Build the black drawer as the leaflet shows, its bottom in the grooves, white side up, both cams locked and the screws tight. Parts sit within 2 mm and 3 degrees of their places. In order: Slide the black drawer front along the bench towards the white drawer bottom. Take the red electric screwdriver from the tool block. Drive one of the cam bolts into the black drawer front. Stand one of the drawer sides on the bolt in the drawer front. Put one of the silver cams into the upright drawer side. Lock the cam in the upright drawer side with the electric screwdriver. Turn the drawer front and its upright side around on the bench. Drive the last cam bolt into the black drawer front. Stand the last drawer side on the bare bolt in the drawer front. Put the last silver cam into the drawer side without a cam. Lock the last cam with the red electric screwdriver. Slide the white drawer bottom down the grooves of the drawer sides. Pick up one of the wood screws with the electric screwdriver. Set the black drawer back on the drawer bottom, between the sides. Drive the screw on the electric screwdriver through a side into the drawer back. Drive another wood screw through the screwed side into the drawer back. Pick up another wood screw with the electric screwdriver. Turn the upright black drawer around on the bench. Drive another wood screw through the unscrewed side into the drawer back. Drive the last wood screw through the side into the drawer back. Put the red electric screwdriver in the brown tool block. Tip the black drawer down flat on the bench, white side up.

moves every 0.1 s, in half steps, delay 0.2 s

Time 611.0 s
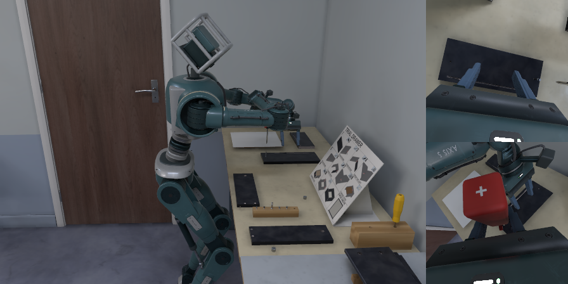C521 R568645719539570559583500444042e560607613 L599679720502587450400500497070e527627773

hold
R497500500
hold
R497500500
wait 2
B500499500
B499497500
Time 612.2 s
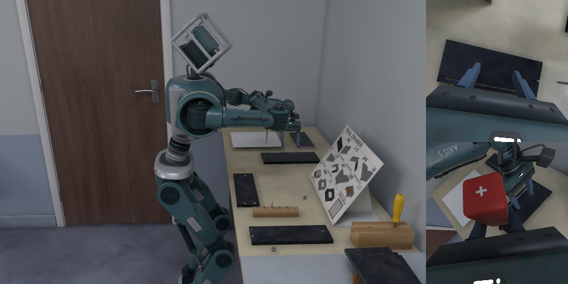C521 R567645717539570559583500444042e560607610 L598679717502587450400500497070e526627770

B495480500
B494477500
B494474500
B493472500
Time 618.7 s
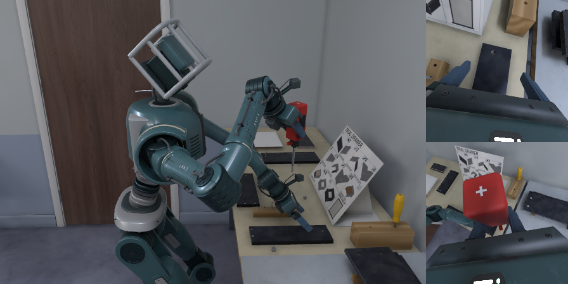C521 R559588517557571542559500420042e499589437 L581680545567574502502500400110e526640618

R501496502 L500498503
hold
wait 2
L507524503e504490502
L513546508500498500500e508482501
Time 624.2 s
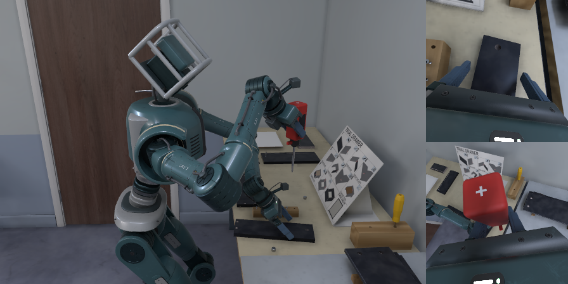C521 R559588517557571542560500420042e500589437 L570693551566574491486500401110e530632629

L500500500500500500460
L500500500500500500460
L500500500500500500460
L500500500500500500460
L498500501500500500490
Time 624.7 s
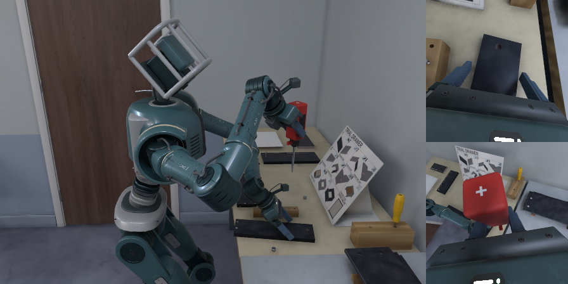C521 R559588517557571542559500420042e500589437 L570693551566574491486500401097e529632629

L498500501500500500490
L500500500500500500490
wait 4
L500466500e510478503
L500432500e516460508
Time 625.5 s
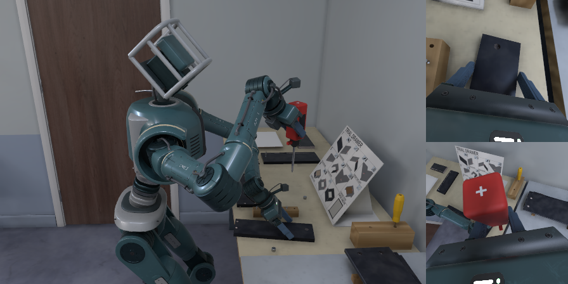C521 R559588517557571542559500420042e500589437 L570693551566574491486500401095e529633629

L503414500e516456508
L500422500e511464509
L500450500e508476504
L500478500e504486499
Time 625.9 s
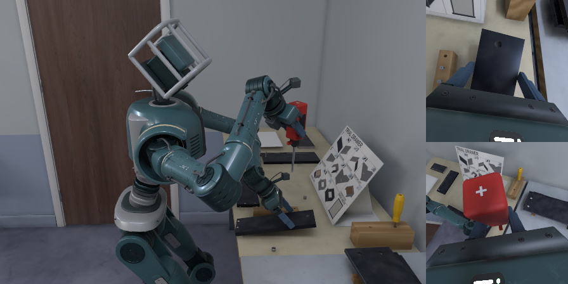C521 R559588517557571542560500420042e500589437 L570678551566574491486500401095e532625631

R500498500
hold
hold
hold
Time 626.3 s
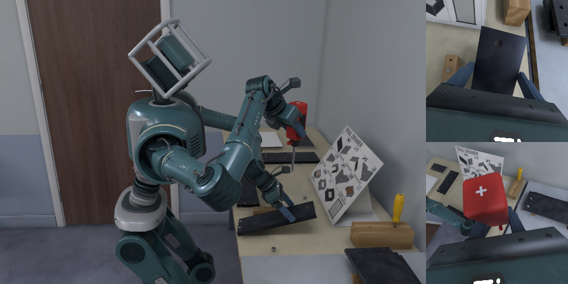C521 R559588517557571542559500420042e500589437 L570676551566574491486500401095e533623631

L499520498
L499540498
L497550500
L498548501
L498548501
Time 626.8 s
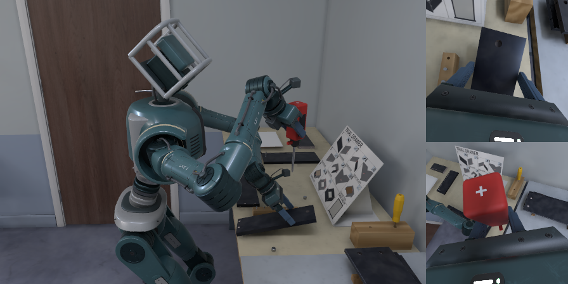C521 R559588517557571542559500420042e500589437 L570681551566575491486501401095e532626630

L500542500
L498534501
L498524501499500498515
L500512500
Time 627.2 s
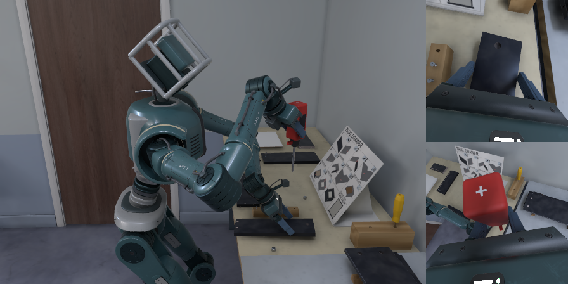C521 R559588517557571542559500420042e500589437 L570691551566575491486500401095e530631629

hold
L500500500
hold
hold
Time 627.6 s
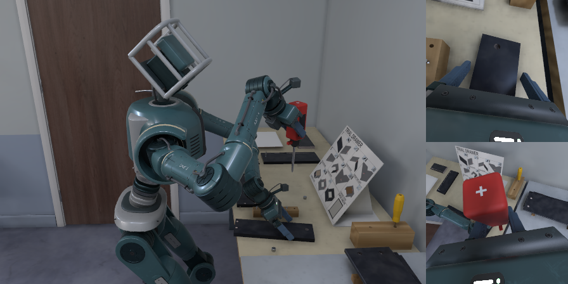C521 R559588517557571542560500420042e500589437 L570693551567574491486500401110e530632629

L485492503499498498500
L469486505499498496500e502494506
L456490507500498493500e504490502
L453498509499500491500e503492498
L460508506500500493500e506492491
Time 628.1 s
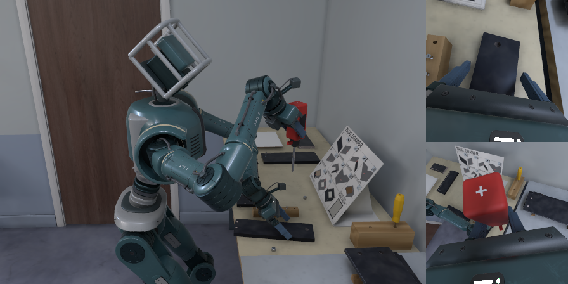C521 R559588517557571542560500420042e500589437 L565692552568573491487500401110e530631629

L476514505e508486484
L488512501e506488488
L496504501500500500500
hold
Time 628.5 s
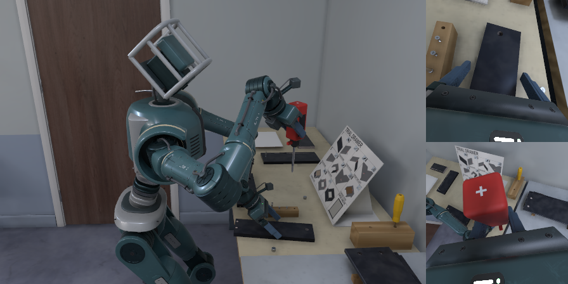C521 R559588517557571542559500420042e500589437 L558693553571569491487500401110e531629627

L500500500500500500460
L502500499500500500460
L500500500500500500460
L500500500500500500460
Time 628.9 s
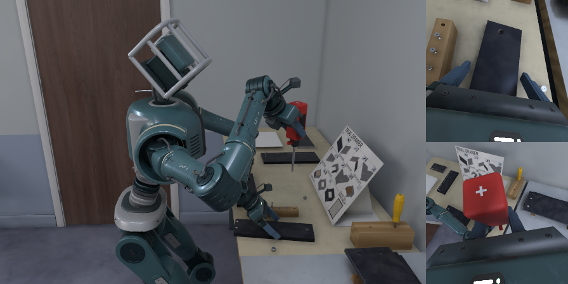C521 R559588517557571542559500420042e500589437 L558694553571569491487500401102e531629627

L500500500500500500490
L500500500500500500490
L500500500500500500490
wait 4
L500478500
L500454500
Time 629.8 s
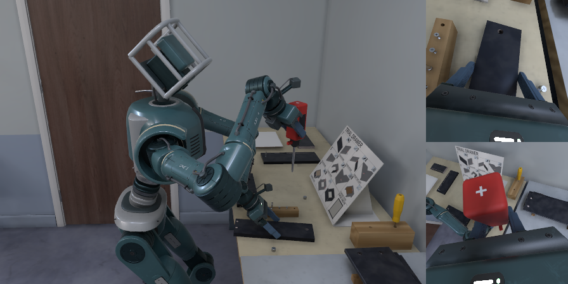C521 R559588517557571542559500420042e500589437 L558694553571569491487500401094e531629627

L502440499
L500442500
L500442500
L500450500e508470501
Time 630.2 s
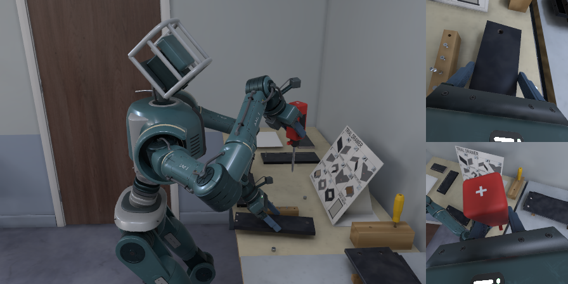C521 R559588517557571542559500420042e500589437 L558683553571570491487500401094e533624629

L500468500
L500486500
L500496500
hold
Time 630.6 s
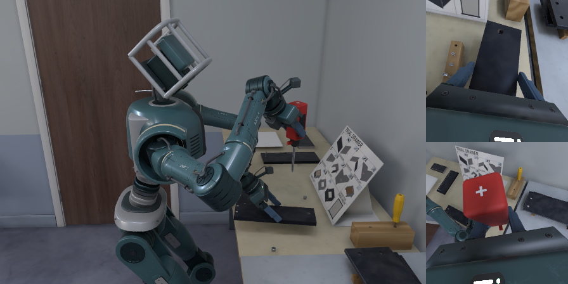C521 R559588517557571542559500420042e500589437 L558676553571570491487500401094e534620630

L500498500
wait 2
R500490500e500490500 L500490500e500490500
R500476500e500476500 L500476500e500476500
R498460501e500460500 L500460500e500460500
R497448500e501452502 L498448501e502452499
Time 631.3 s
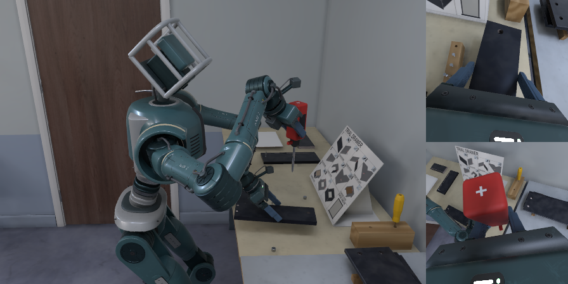C521 R559587517557571542559500420042e500587437 L558675553571570491487500401094e534618630

R497442500e504450502 L498444501e503450500
R498446501e504454502 L498448501e501454502
R498454501e501456502 L499454498e500458500
R500458500e499458498 L499458498e499460498
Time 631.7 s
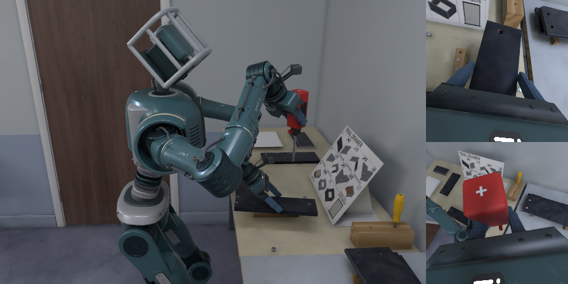C521 R559576517557571542559500420042e500577437 L558664553571569491487500401094e534608630

R499456498e499456498 L499456498e500456500
R499454498e499454498 L500456500e500454500
R498464501e496458498 L498464501e499458498
R500478500e496472498 L498478501e499474498
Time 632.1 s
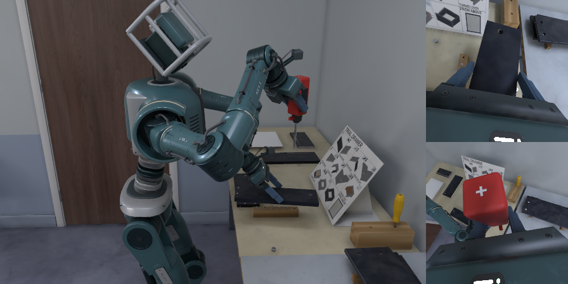C521 R559567517557571542559500420042e500568437 L558655553571569491487500401094e534598630

Le499492498
hold
hold
hold
